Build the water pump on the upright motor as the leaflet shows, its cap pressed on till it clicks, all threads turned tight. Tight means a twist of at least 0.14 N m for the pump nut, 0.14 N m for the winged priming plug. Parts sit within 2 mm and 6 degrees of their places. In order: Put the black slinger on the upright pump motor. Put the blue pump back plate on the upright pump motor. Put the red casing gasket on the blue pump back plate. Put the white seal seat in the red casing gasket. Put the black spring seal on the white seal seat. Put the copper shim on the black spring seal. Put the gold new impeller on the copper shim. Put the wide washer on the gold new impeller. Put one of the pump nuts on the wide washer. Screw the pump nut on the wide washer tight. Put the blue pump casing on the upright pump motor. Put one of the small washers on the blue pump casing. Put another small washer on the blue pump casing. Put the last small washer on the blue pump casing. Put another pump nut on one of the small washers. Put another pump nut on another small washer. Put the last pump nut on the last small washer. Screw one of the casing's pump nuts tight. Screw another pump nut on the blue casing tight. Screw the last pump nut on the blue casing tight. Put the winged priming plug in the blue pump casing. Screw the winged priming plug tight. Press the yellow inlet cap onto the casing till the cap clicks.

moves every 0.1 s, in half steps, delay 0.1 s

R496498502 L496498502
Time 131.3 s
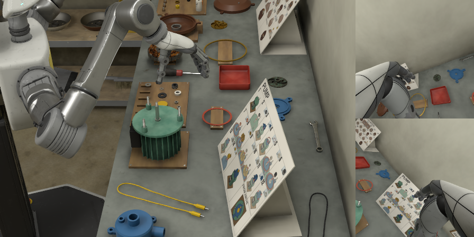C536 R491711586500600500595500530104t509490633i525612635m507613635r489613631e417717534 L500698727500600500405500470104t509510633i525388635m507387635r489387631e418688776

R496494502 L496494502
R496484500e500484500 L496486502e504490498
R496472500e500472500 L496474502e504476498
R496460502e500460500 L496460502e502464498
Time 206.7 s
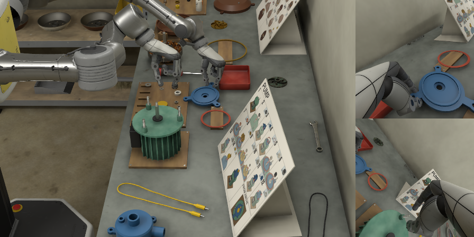C536 R481754648497595470600501496014t515529634i516572635m507547580r489543571e437694579 L516808721489596473408500540003t516463634i517436635m507451568r489454560e423719767

R535506583504520498500 Lt504461480
R537512583504522498500 Lt504461480
R535522577508520496500e496524598 Lt504461480
R531534568518516492500 Lt504461480e506508492
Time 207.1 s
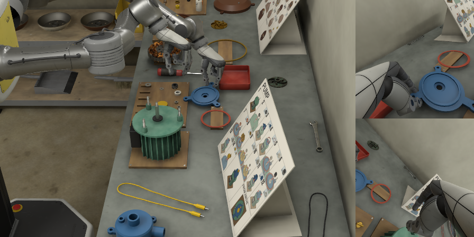C536 R489756666493596473598502480014t515529634i516572635m507547580r489543571e438698602 L516808721489596473408500540003t516463634i517436635m507451568r489454560e423719767

R529546554528512490500 Lt504461480
R527556540534510487500 Lt504461480
R523568532534510487500 Lt504461480
R522570530534510485500 Lt504461480
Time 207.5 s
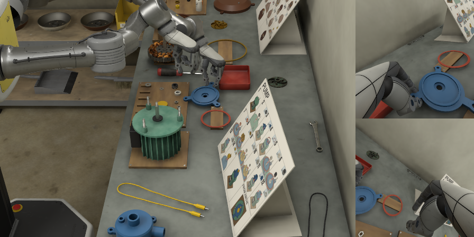C536 R496769680498600495595501470014t515529634i516572635m507547580r489543571e437708607 L516808721489596473408500540003t516463634i517436635m507451568r489454560e424718767

R518570528536510485500 Lt504461480
R514564524536510485500 Lt504461480
R512556518530510488500 Lt504461480
R510548514522506490500e490548500 Lt504461480
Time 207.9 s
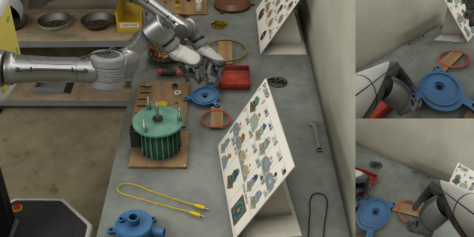C536 R500781686506599515593500464014t515529634i516572635m507547580r489543571e436722605 L516808721489596473408500540003t516463634i517436635m507451568r489454560e423718767

R506546512514504494500e490534510 Lt504461480
R504544510506502496500 Lt504461480
R504544510 Lt504461480
R502546508 Lt504461480
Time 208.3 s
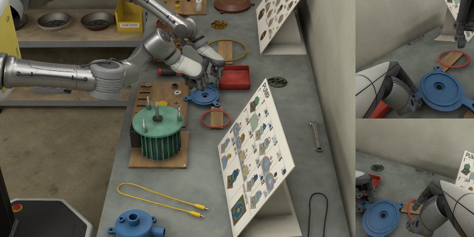C536 R502791689510597522592500461014t515529634i516572635m507547580r489543571e434728608 L516808721489596473408500540003t516463634i517436635m507451568r489454560e424718767

R502542506 Lt504461480
R500536504 Lt504461480
R498524500 Lt504461480
R498510500 Lt504461480
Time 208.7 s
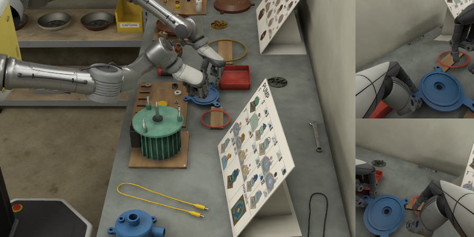C536 R503800691510597522592500461014t515529634i516572635m507547580r489543571e432733612 L516808721489596473408500540003t516463634i517436635m507451568r489454560e424718767

Lt504461480
Lt504461480
Lt504461480
Lt504461480
Lt504461480
R496496496 Lt504461480
R496494496 Lt504461480
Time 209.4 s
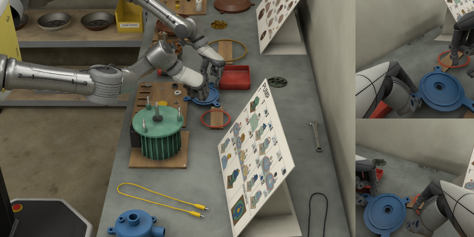C536 R503801691510597522592499461014t515529634i516572635m507547580r489543571e432734612 L516808721489596473408500540003t516463634i517436635m507451568r489454560e424718767

Lt504461480
Lt504461480
Lt504461480
R496500498 Lt504461480
R498512500 Lt504461480
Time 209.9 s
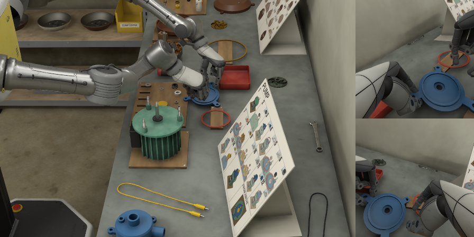C536 R503800691510597522592499461014t515529634i516572635m507547580r489543571e432734611 L516808721489596473408500540003t516463634i517436635m507451568r489454560e424718767

R500526502 Lt504461480
R500534502e488516524 Lt504461480
R500534502500500498500 Lt504461480
R500530502 Lt504461480
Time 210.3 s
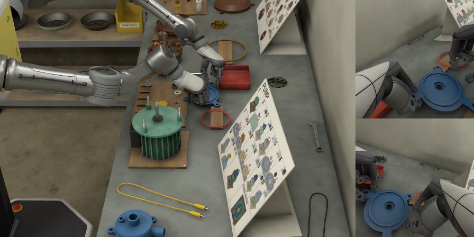C536 R504807692510597522592499461014t515529634i516572635m507547580r489543571e430737615 L516808721489596473408500540003t516463634i517436635m507451568r489454560e424718767

R498526500 Lt504461480
R498516502e492508522 Lt504461480
R500506504e496494522 Lt504461480
R500498504e496496520 Lt504461480
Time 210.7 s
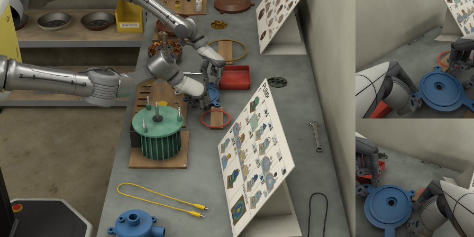C536 R504811693511597522592499461014t515529634i516572635m507547580r489543571e429738618 L516808721489596473408500540003t516463634i517436635m507451568r489454560e424718767

Lt504461480
Lt504461480
Lt504461480
Lt504461480
R498498500 L496496496t504461480
R498498502e498492516 Lt504461480
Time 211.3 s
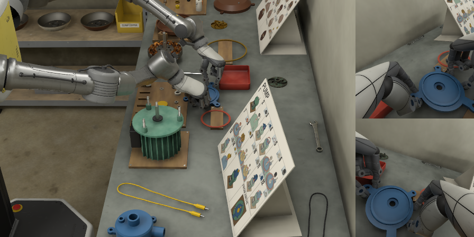C536 R504811693511597522592499461014t515530634i516572635m507547580r489543571e428738619 L516808721489596473408500540003t516463634i517436635m507451568r489454560e424718767

R498498502e500488518 L494496494t504461480
R500498504i500499500e496490518 L494496492t504461480
L494496490t504461480
R500498504 Lt504461480
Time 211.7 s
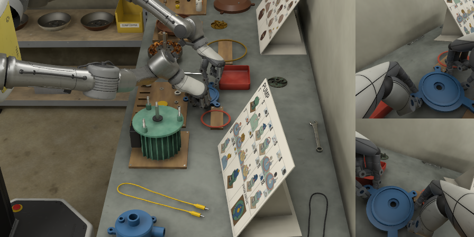C536 R505811694511597522592499461014t515529634i516572635m507547580r489543571e429735620 L516808721489596473408500539003t516463634i517436635m507451568r489454560e424718767

Lt504461480
R498498504 Lt504461480
Rt500502500 Lt504461480
Lt504461480
R496496504 Lt504461480
R498492506498500500500 L494496490496500502500t504461480
R498486506494500502500t500502499 L494494492494500504500t504461480
